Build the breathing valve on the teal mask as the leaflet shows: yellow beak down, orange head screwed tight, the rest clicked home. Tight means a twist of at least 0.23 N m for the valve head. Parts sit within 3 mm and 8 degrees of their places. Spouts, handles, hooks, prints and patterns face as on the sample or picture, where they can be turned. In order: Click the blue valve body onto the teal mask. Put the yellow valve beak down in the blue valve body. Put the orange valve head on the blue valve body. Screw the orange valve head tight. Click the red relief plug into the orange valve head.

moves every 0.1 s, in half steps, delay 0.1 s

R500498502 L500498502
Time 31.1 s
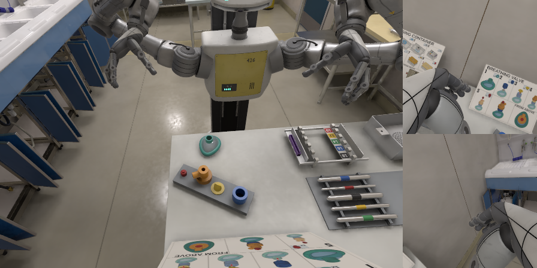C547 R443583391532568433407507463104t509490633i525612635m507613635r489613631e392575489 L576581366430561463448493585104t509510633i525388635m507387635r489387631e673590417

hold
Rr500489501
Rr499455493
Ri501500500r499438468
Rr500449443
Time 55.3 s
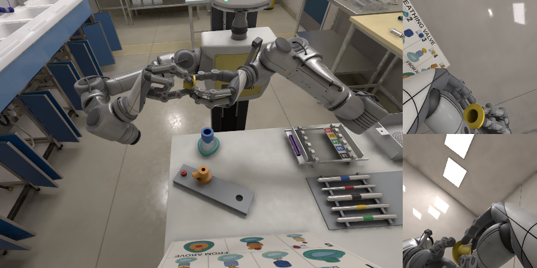C547 R486572360598515511514402512016t515532634i526564636m507564636r489547560e389613417 L493573360403480489492488599041t514480634i526423635m507423635r489456571e616612372

Rt498512497 Li500505500m500500499
Rt498512497 Lt500495500i500501500m500502499
Rt498512497 L501498504t501488498i499501499m500504498r500500497
Rt499506498i499496498m500498499 Lt501491498m500504499
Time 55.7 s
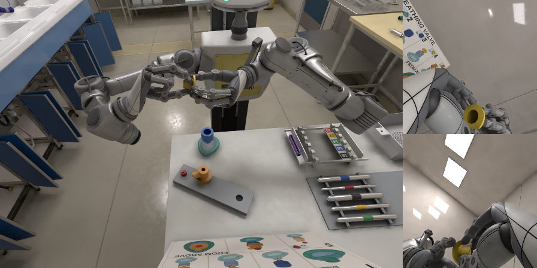C547 R486572360598515511514402512016t515532634i526564636m507564636r489547560e389613417 L493574360403480489492488599039t514479634i526425636m507424635r489456571e616612372

Rt500501500i500501500m500501500 Lt501492499i500503499r500500497
Rt500499500 Lt500492499i500504499m500505499r500500497
Rm500501500 Lt500492499r500500497
Rt500499500i500501500m500501500 Lt500492499r500499497
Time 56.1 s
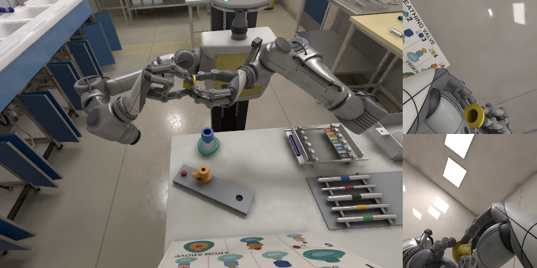C547 R486572360598515511514402512019t515530634i526565636m507566636r489547560e389613417 L493573360403480489492488599038t514478634i526424635m507424635r489456567e615612372

Rm500502500 Lt500492499r500499497
Rt499495500i500505500m500506500 Lt500491499r500499497
Rt499496500i500508500m500506500r500498505
Rt500498500i500506500 Lt500491499r500499497
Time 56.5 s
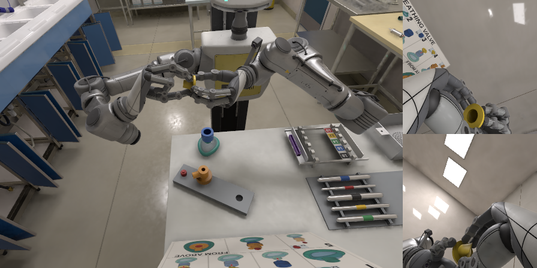C547 R486572360598515511514402512023t515529634i526567636m507568636r489547560e389613417 L493574360403480489492488599038t514478634i526424635m507424635r489455563e616612372

Rt500501500i500502500r500499506 Lt500491499
R496496503t500499500i500502500m500502500r500499506 L505498503t500491499
R488496502t499496500i500505500m500506500r500499505 L509498502t500491499r500499500
R473494499498498502500t499492500i500508500m500509500r500499504 L517500505499502496500t500491499
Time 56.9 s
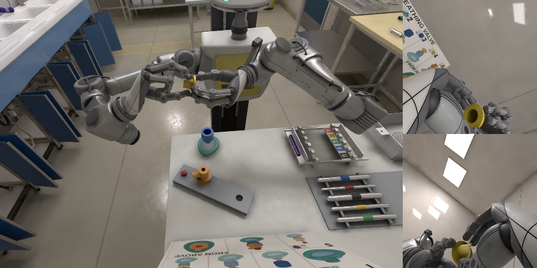C547 R486572360598515511514402512031t515526634i526574636m507574636r489544569e389613417 L493574360403480489492488599038t514478634i526424635m507424635r489454560e616612372

R461490497495496507500t498490500i500510500m500510500 L525504505498504490500t500491498
R456496494490494514500t498489500i500511500m500510500 L528512507497508482500t500491498
R461512489485492519500t498489500i500511500m500510500 L520522510495512472500t500491498
R477528484482490524500i500509500m500509500 L510530510491514465500t500491499
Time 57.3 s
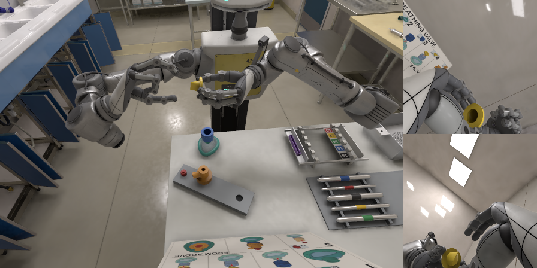C547 R477572358597523513520404517057t512514634i526587636m507587636r489544571e388610418 L497576361401490493495490599038t514478634i526424635m507424635r489453560e623609374

R499542484482488526500 L504532511491514463500t500490498m499506498
R516546487482488526500i500502499 L500534512491514463500t500489498i499504499
R524546489482490526500 L499534514493512463500t500489498e517436515
R526546489480490526500 L499532516493510463500t500490498
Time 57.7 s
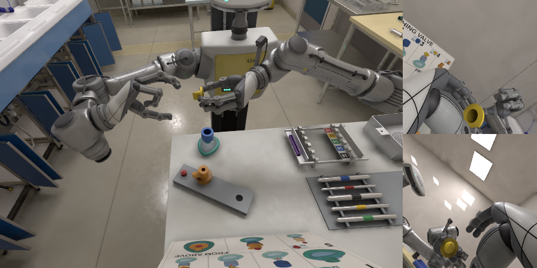C547 R476580355591539516533411530069t512508634i526594636m507594636r489544571e392609411 L498584363401513502502496600037t514478634i526424635m506424635r489453560e630598378

R527546491480490526500 L497532519491510463500t500490498
R527546491482490526500 L499532518491510461500t500490498i500504500
R527544491483490528500 L500532520491508461500t500490499
R525544491483490528500 L500532522491508463500t500490498
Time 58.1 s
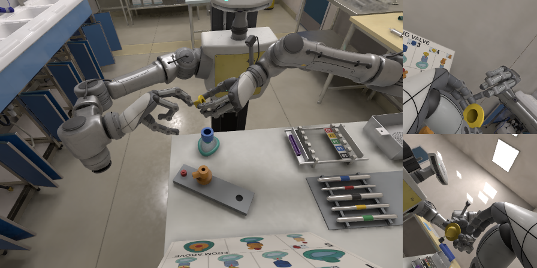C547 R482593352579559516547425546069t512508634i526594635m507594636r489544571e397608403 L497593367410543508509501600038t514478634i526424635m506424635r489453560e630585380

R525546491483490528500 L501532524491506463500t500489498
R524546489482492526500 L501532524493504461500t500489498
R525544491482492526500 L501530524493504461500t500489498i499505499
R525544491485490527500 L501530526493504461500t500489498
